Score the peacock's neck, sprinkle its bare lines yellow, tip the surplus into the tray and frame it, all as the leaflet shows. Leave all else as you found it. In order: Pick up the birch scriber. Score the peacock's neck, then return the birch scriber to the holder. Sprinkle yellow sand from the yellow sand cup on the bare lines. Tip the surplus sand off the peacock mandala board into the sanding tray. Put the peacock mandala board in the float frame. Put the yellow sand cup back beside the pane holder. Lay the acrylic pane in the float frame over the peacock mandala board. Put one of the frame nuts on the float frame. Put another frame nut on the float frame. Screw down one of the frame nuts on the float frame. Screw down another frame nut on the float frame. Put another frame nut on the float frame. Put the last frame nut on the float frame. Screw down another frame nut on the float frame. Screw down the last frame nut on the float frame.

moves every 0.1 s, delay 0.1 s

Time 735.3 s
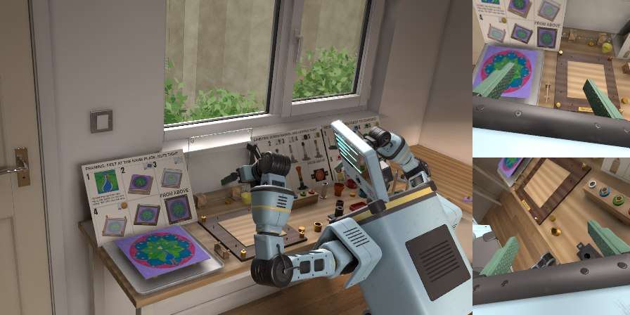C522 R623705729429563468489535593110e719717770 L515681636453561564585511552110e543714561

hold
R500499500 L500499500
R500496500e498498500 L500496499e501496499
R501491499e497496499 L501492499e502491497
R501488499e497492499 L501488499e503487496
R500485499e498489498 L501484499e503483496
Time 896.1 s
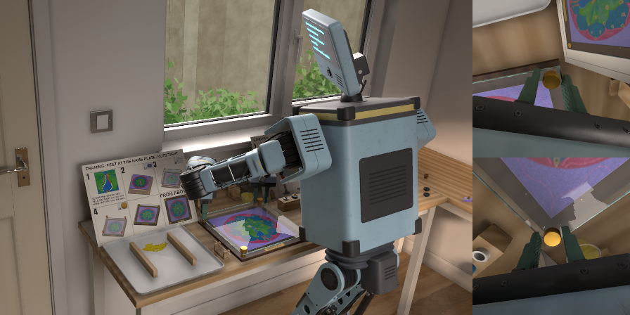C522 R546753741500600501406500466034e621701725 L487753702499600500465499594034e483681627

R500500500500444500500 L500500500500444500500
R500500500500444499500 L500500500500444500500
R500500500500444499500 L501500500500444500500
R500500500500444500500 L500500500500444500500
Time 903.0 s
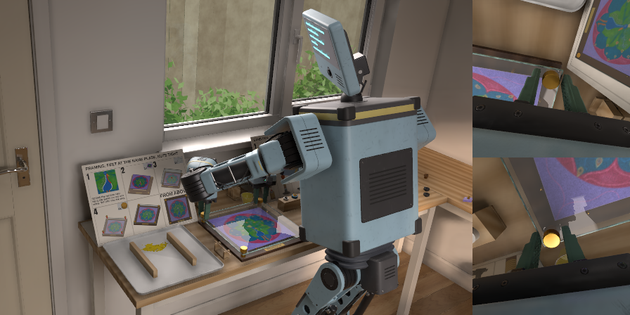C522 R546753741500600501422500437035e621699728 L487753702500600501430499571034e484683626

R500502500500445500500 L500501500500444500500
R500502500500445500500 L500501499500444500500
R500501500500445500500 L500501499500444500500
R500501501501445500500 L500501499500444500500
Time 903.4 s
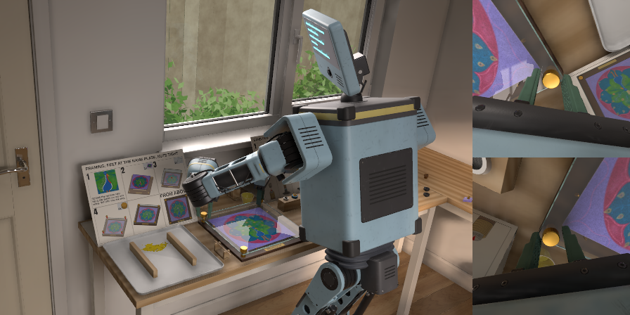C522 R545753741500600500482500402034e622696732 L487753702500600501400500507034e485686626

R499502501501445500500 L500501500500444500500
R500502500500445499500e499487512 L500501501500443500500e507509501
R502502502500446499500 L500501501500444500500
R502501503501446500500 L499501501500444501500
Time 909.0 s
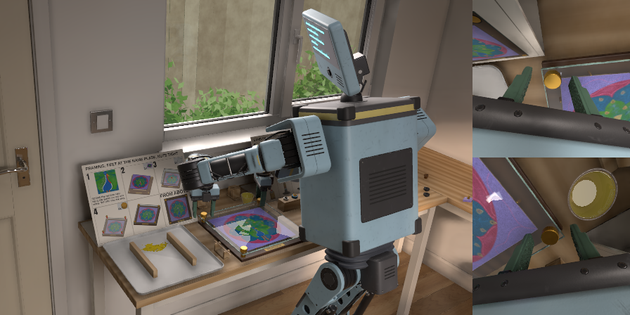C522 R546753742500600500478500598059e615706709 L487753702500600500597500524059e479674629

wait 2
R500499499 L501498500
R500486499 L501484500
R502472500501500501500e501499505 L500469500501499501500
R512466506503498502500 L502463497504495502500
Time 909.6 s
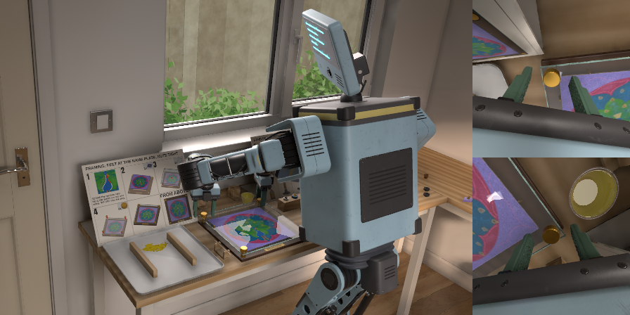C522 R546749741500600500478500598060e615706710 L487748702499600501597500524060e478671627

R526471511505495502500 L506468493507491503500
R538479515506493502500 L508474490510489504500
R544485518508491502500 L510480489512488504500
R547488519508491503500e546514511 L509484488513487504500
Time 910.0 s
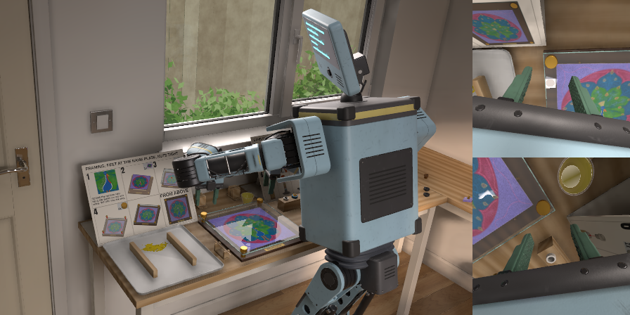C522 R558738746496600508471491595060e628711713 L490735699494599512593501537060e475667616

R547489519508491503500e549511511 L509484488512487505500
R547489520509491503500e549508510 L509484488512487505500
R546488519509491503500e549505508 L508483489512487505500
R547488519508491503500e551503506 L507486490510489504500
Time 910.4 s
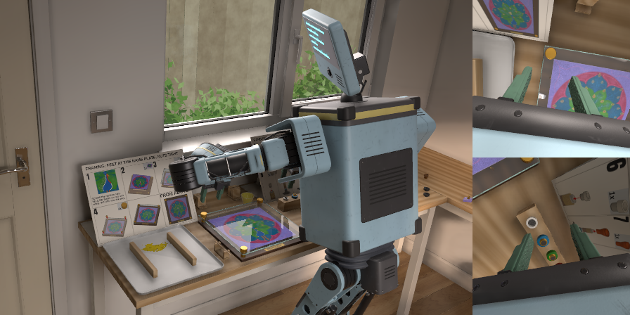C522 R577733755489597520458477588060e649715718 L494728694483594528584499554060e474665606

R546488519508491503500e552500504 L505489493508492503500
R547489519509491503500e554497502 L503495496504495502500
R545489518509491503500e553494500
R537490515507493502500e544492499
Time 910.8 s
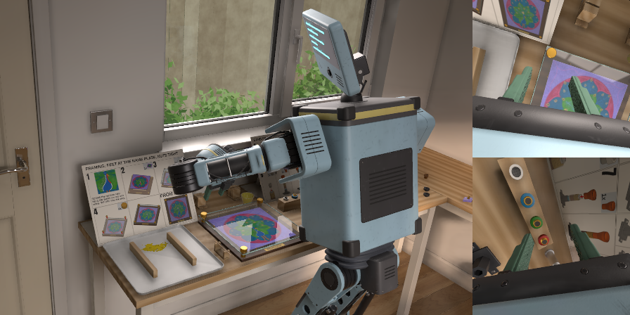C522 R597727763480593530449464578060e672714719 L496724691476590535578497563060e475665603

R528492512505495502500
R515496507503497501500
hold
R500500500
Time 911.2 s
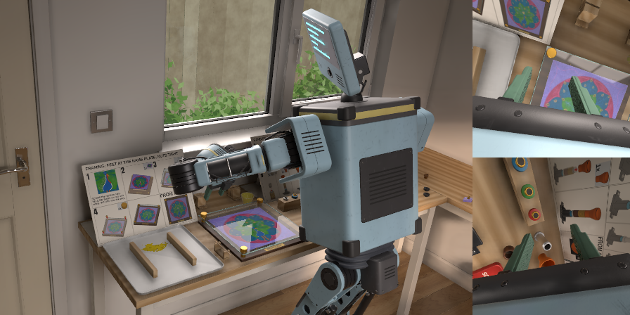C522 R607724767475590535444457571060e682712718 L496724691476591535578497563060e475665603

hold
hold
hold
hold
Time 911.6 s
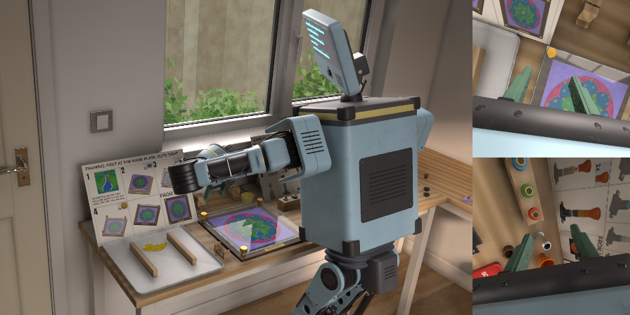C522 R607724767476591535444458571060e681712718 L496724691476591535578497563060e475665603

hold
hold
hold
hold
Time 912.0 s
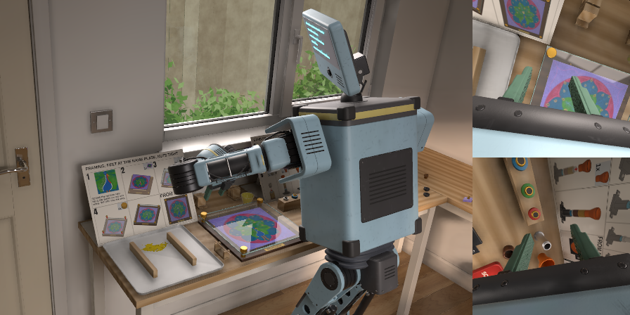C522 R607724767476591535444458571060e681712718 L496724691476591535578497563060e475665603

done
